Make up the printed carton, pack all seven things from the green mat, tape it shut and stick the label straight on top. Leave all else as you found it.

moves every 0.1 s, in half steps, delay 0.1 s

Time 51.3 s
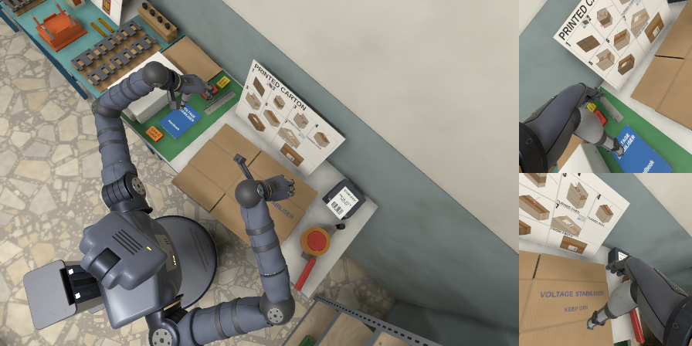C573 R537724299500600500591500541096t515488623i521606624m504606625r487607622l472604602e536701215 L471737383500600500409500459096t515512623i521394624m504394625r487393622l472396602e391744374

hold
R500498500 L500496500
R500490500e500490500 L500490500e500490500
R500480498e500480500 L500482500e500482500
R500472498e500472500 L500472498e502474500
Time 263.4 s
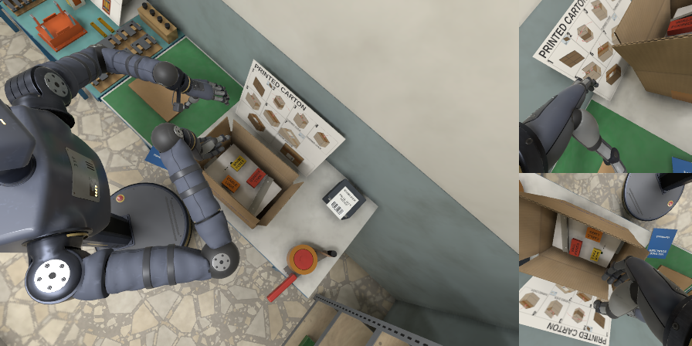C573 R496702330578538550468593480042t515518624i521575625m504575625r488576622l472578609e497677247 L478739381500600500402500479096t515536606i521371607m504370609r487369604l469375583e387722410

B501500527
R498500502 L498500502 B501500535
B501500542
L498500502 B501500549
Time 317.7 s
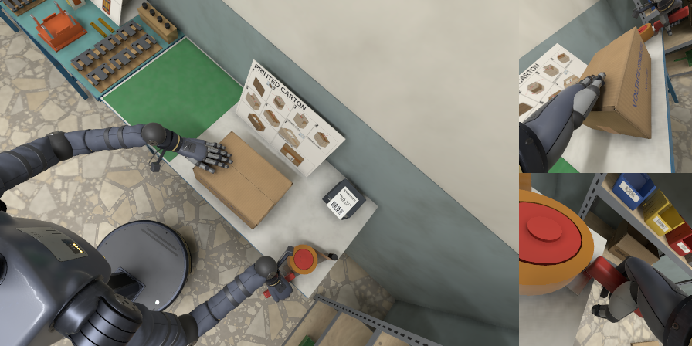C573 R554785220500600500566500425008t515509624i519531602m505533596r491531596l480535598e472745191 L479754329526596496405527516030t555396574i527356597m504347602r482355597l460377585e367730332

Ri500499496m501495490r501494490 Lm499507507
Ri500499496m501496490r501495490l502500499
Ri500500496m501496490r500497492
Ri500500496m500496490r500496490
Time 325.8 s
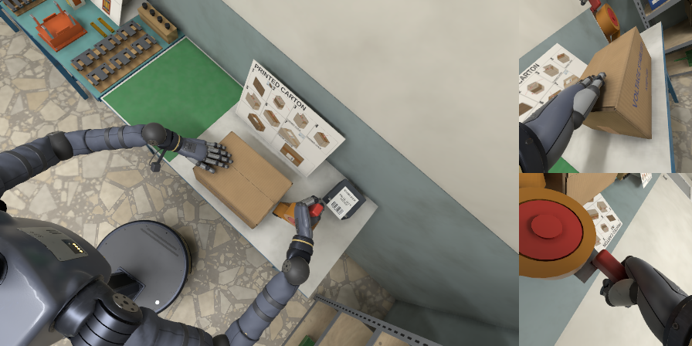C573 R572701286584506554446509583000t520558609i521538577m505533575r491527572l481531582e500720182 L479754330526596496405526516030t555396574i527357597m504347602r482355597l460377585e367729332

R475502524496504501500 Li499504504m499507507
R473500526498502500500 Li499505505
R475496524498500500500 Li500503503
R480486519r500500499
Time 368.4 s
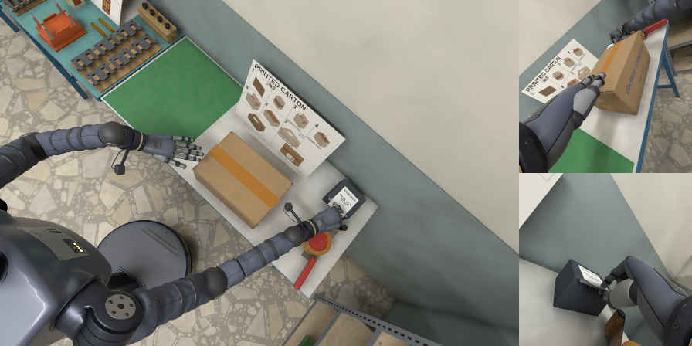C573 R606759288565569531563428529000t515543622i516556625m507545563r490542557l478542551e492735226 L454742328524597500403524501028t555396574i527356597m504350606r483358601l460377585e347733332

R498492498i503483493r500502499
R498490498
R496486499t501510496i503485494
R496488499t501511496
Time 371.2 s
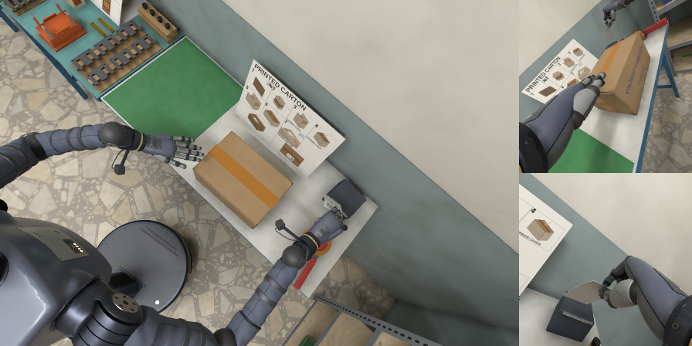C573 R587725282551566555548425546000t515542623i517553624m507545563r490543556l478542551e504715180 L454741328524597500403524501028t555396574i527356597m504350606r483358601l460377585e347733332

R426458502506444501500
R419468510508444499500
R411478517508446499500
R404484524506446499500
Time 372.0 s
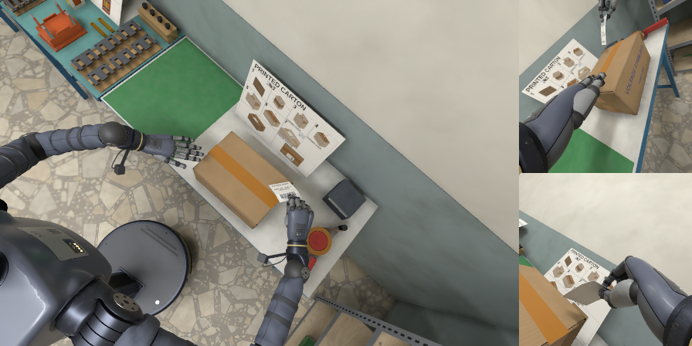C573 R548716291497559581504419559000t515542623i517553624m507545563r490543556l478542551e511688172 L454741328524597500403524501028t555396574i527356597m504350606r483358601l460377585e347733332

R394496537506444499500t503512495
R396496537506446499500
R402498536506450497500
R414502534503456495500
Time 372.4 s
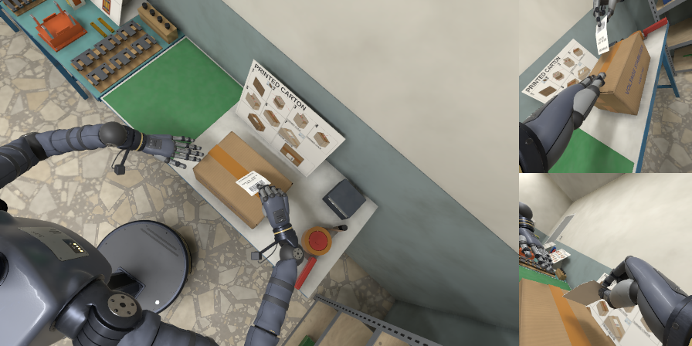C573 R524715298466556576481417552000t515542623i517553624m507545563r490543556l478542551e513695180 L454741328524597500403524501028t555396574i527356597m504350606r483358601l460377585e347733332

R439510527499470496500
R462516517497486496500
R479518509497494496500
R491514505497498496500
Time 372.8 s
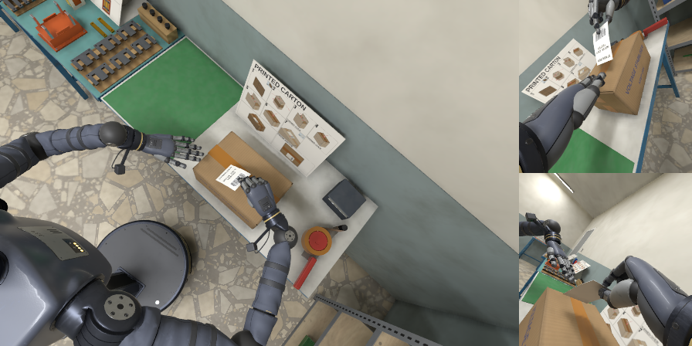C573 R511718304454558568468418548000t515542623i517553624m507545563r490543556l478542551e515701189 L454741328524597500403524501028t555396574i527356597m504350606r483358601l460377585e347733332

R498508502
hold
Lm500501500
Lm500497496
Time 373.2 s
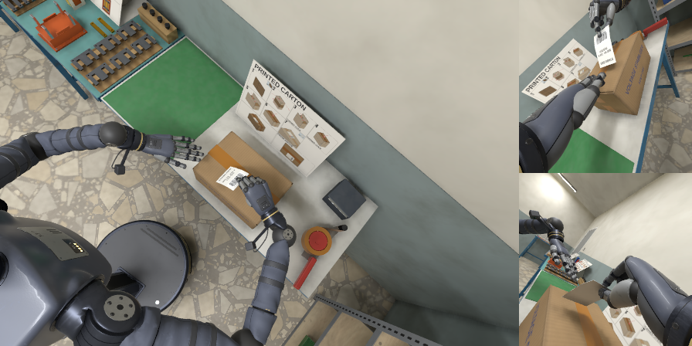C573 R511719304455559567467419548000t515542623i517553624m507545563r490543556l478542551e515701189 L454741328524597500403524501028t555396574i527356597m504350606r483358601l460377585e347733332

R500500500 Lm500496495
R500508500 L502500500r500501500
R500516500 L506500497r500497496
R500522500498498500500 L518502485
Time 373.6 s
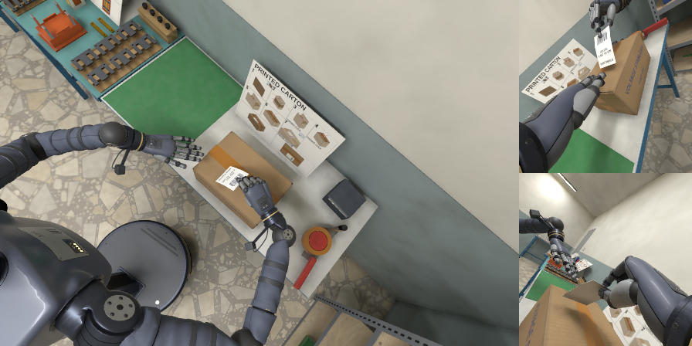C573 R511721304455559567467419548000t515542623i517553624m507545563r490543556l478542551e514702190 L455742328524597500403524501028t555396574i527356597m504350606r483360603l460377585e347733331

R504526497 L533506475
R509528493 L542506470
R516532488 L544506468
R518534485498500498500 L544506468
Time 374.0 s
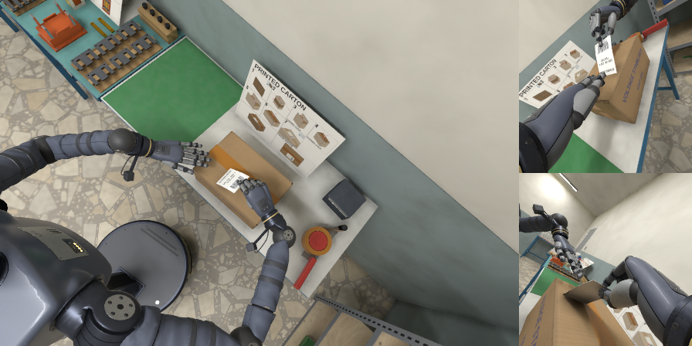C573 R513727302454559567467419549000t515542623i517553624m507545563r490543556l478542551e514704191 L463743322524597500403524501028t555396574i527356597m504350606r483358601l460377585e356735329

R516534486497500496500 L544508468
R514532488495500495500 L542512468
R510530488495500495500 L538516470
R509526491495500495500 L531524475
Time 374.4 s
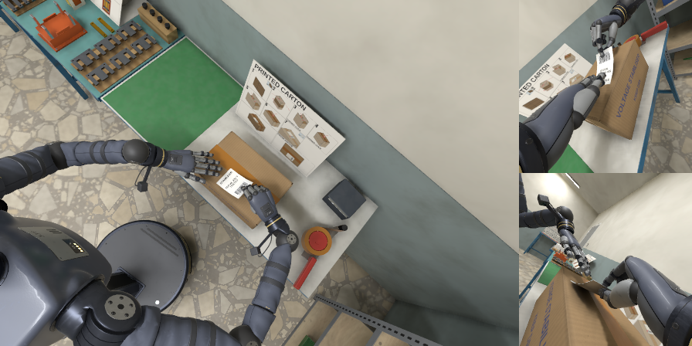C573 R516734299456562565464422551000t515542623i517553624m507545563r490543556l478542551e513705191 L473746315524597500403524501028t555396574i527356597m504350606r483358601l460377585e365736325

R505522495493500495500 L522532483
R504510497 L512538488
R500502500500500498500 L509538491
R500500500 L505534495
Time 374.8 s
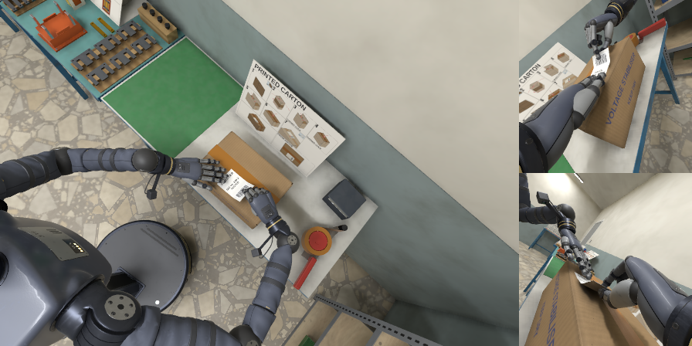C573 R517738299458565563462424553000t515542623i517552624m507545563r490543556l478542551e513705191 L476753312525597500403525501029t555396574i527356597m504348604r483358601l460377585e366739321

L502534498m500498497
L505532495r500498497
L509528493i500499499m501504503r500499498
L513524490m502504504
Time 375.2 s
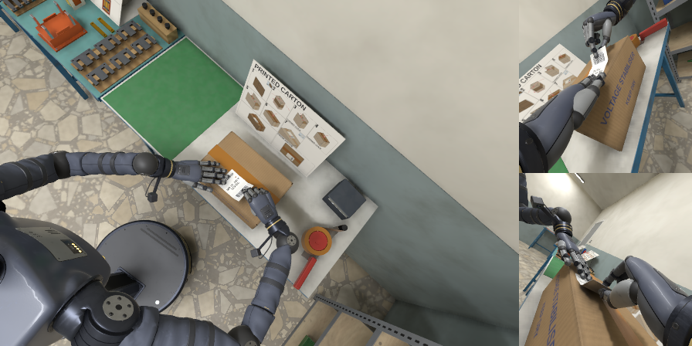C573 R516737298458565563462424553000t515543623i517553624m507545563r490543556l478542551e513705191 L477755311529596501404529501032t555396574i527355595m503345600r482355598l460377585e365740319

L513522490m503504503r501500498
Li500501501m503502501r501500498
L503520495i500502502m504505503r502500498
Li500501501r502503502
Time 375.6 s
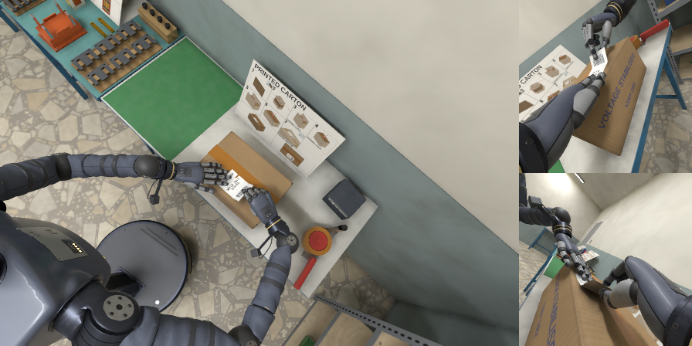C573 R516737298458565563462424553000t515543623i517553624m507545563r490543556l478542551e513705191 L479756310530595501405530500032t555396574i527354595m502344599r481354597l460377585e366741318

Li500502502m505503501r502502500
Rt502509496i502491496 Li500504504m505504503r502501499
Rt501503499i501497499 Lm505504505r503502500
Rt500499500i500501500 Lm504505506r503502502
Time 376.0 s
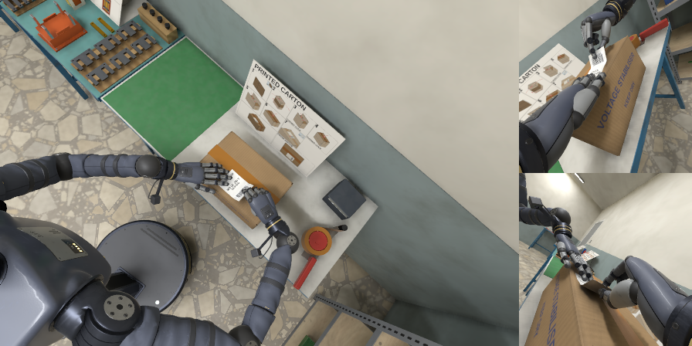C573 R517737298458565563462424553000t516542623i517553624m507545563r490543556l478542551e513705191 L479756310529596500404529500033t555396574i527354592m504343595r481353593l460377585e366740318

Rt500498500i499502500 Li500506507m504505507r503502503
Rt500497500i499503500 Li500507508m504506508r502503504
Rt500496500i499504500 Lr502503504
Rt500489501i499508501m500499505r500498504l500498504 Li500507508m504507509r502503504
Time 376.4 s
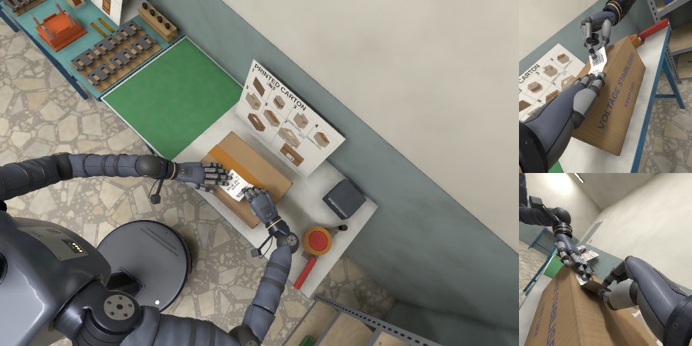C573 R517737299458565563462424553000t516540623i516555624m507545563r490543556l478542551e513705191 L479756310529596500404529500033t555396574i527354593m504343596r482354593l460377585e366740318

Rt500488501i499507501m500499504r500499503l500499503 Li500508509r502503505
Rt499488501i499506501m500499507r500498507l501498506 Lm504507509
Rt500491501m500500504r500499504l501500503 Li500506507m504507509r502503505
Rm500501504r500500504l500500503 Li500506507m504508509
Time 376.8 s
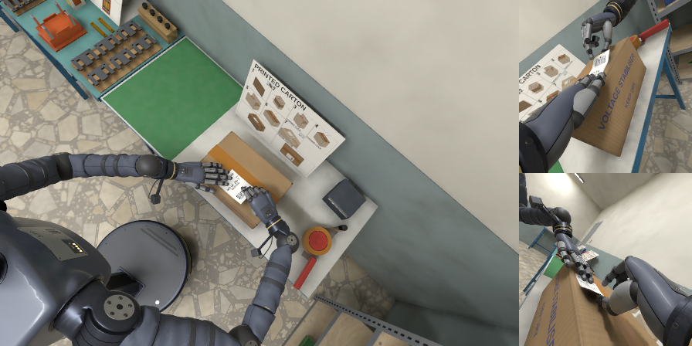C573 R517737299458565563462424553011t515528624i515563625m507544569r490541561l478540556e513705191 L479756310529596500404529500032t555396574i527355595m505344599r483355596l460377585e366740318

R506502497m500500502r500500502l500500502 L499520496i500507507m504507508r502504505
R509502495t501497501m500500502r500500502 Li500507508m503508509
R516502488m499500502r500500502 L503520492i500507508m503508509r501504505
R525502478r500500502l501500501 L508520487i500507508m503509510
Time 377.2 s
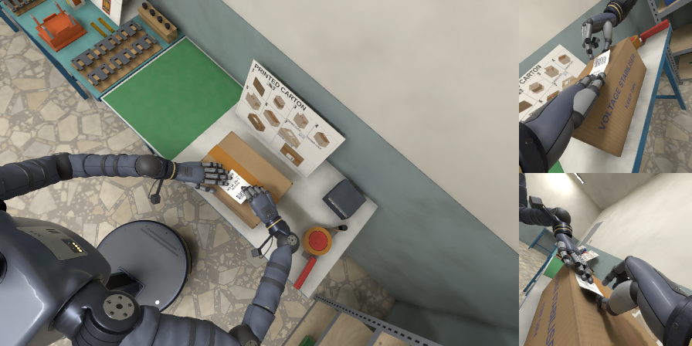C573 R517737298458565563462424553011t515528624i515564626m506544572r490541565l478540558e514705191 L479755310530595501405530500031t555396574i527356596m505345600r483355597l460377585e367740318

R534498471t500496501m500500502r500499501 L514520482
R545494461 L521520477
R553486448 L526520472m503508508
R547484447t499499500 L526520472m503508508r502502503
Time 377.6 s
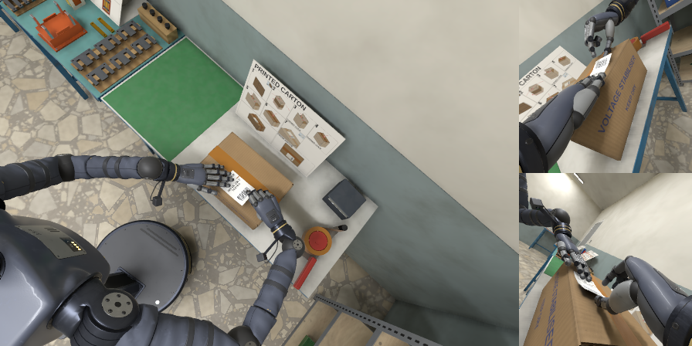C573 R524736291458565564462424553014t516525625i515564626m507544574r490540566l479540559e514702188 L483755307530595501405530500029t555396574i525358598m505347602r482356599l460377585e370741316

R538480456t499503499 L523520477r502502502
R533474461t499504499 L521522479i503505505
R532470455 L525522476r500501501
R535468445t500502500 L530522469i503504504
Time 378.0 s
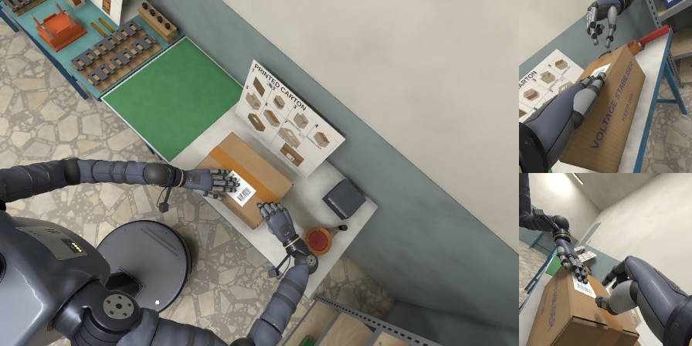C573 R531730281458565563462424553011t515528624i515564626m507544574r490540566l479540559e514697183 L488755303531595500405531500028t555396574i525359599m504348603r483357600l460377585e375740313

R532464439 L532522469i503503503r501500499
R528460438 L528516472m504506507r501500499e539478505
R524456438 L519502479i503502502r501500499e536468525
R522458440 L509484491m503506506r502500498e530462538
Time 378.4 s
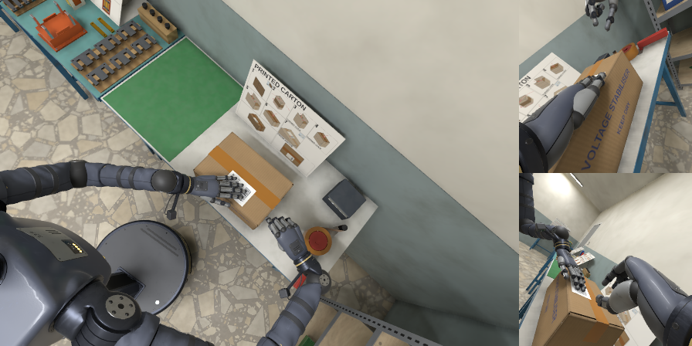C573 R536722269458565564462424553010t515529625i515564626m507544574r490540566l479540559e514690178 L493754298530596500404530500028t555396574i527359599m505348603r482357600l460377585e380739312

R517466451 L494468499i502501501r501499497e519464546
R511476466 L475454506i499498498m502503503r500497495e502472540
R504486483 L444448518499498504500i498497497m499497497e473488536
L417450528498496502500i498497497m497495494r499497495
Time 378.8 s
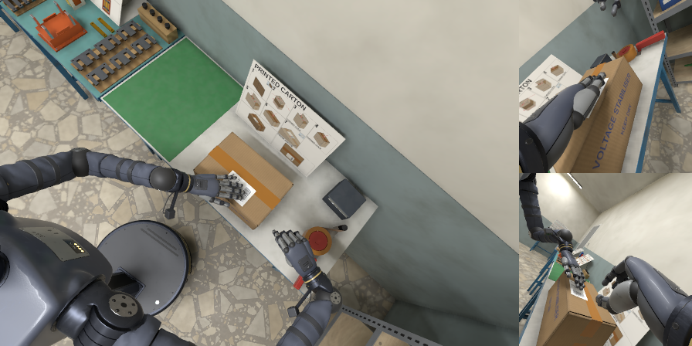C573 R540715259458565563462424553010t515529625i515564626m507544574r490540566l479540559e513680172 L487745299525597500403525500026t555396574i528358599m507352608r484358601l460377585e380733322

L398454533500494500500m497495494
L388454536500494500500
L386456536498494502500
L390458534500494502500
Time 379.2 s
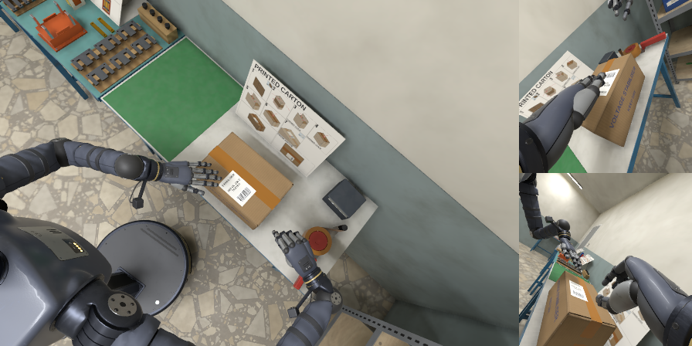C573 R539715260458565563462424553010t515529625i515564626m507544574r490540566l479540559e513680173 L467736305525597501403525496029t555396574i527357597m504347602r483358601l460377585e367733328

L409464527500496502500
L434474521500496502500r500501501
L465488513r499497496
L490496503
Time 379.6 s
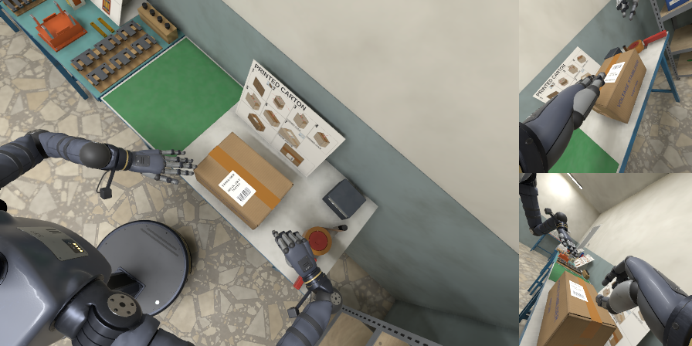C573 R539715260458565563462424553010t515529625i515564626m507544574r490540566l479540559e513681173 L449729311525597502403525493029t555396574i527357597m504347602r483360603l460377585e351731334

L500500500
hold
hold
Lr500497496
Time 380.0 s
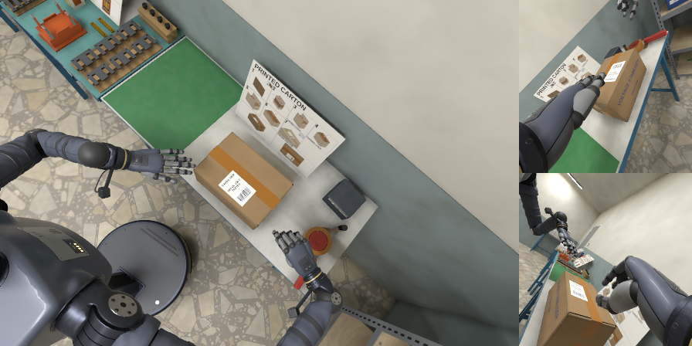C573 R539715260458565563462424553010t515529625i515564626m507544574r490540566l479540559e513681173 L449729311524597502403524493029t555396574i527357597m504347602r482358601l460377585e351731334

hold
hold
hold
hold
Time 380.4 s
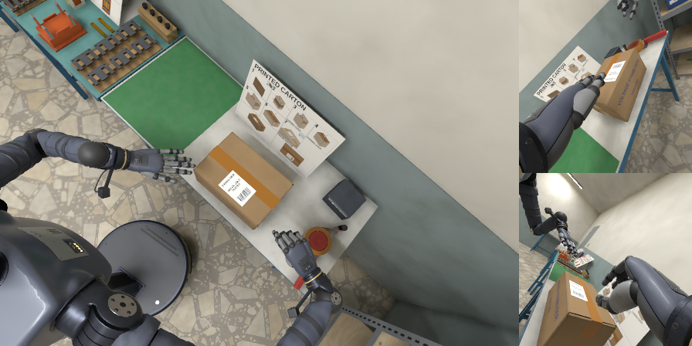C573 R539715260458565563462424553010t515529625i515564626m507544574r490540566l479540559e513681173 L449729311524597502403524493029t555396574i527357597m504347602r483358601l460377585e351731334

hold
hold
hold
hold
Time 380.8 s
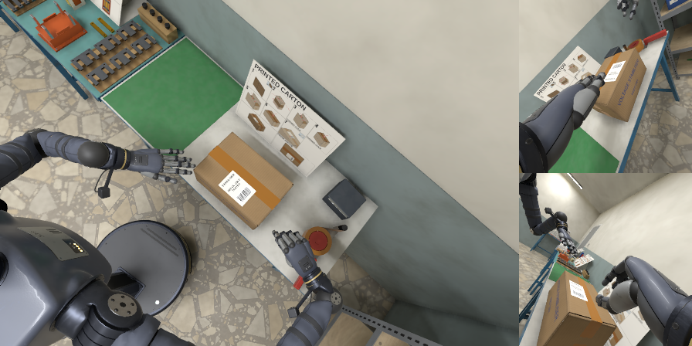C573 R539715260458565563462424553010t515529625i515564626m507544574r490540566l479540559e513681173 L449729311524597502403524493029t555396574i527357597m504347602r483358601l460377585e351731334

hold
hold
hold
hold
hold
hold
hold
hold
hold
hold
hold
hold
hold
hold
hold
hold
hold
hold
hold
hold
hold
hold
hold
hold
hold
hold
hold
hold
Lr500501500
Lr500497496
hold
hold
hold
hold
hold
hold
hold
hold
hold
hold
hold
hold
hold
hold
hold
hold
hold
hold
hold
hold
hold
Lr500501500
Lr499497496
hold
hold
hold
Lr500497496
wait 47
Lr500501500
Lr500497496
hold
hold
hold
hold
hold
hold
hold
hold
hold
hold
hold
hold
hold
hold
hold
hold
hold
hold
hold
hold
Lr500501500
Lr499497496
hold
hold
hold
Lr500497496
done
